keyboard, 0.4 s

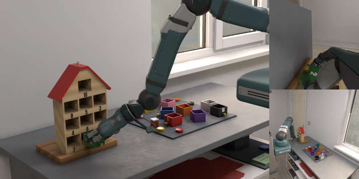R -144 565 1436, -53 67 52, -71 -2 -70, 47, tips 16 13 124, 22 75 125, 4 75 125. Base. Camera 638, -1 26 97, 100 3 0

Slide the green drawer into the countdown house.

> a6 w8 x15
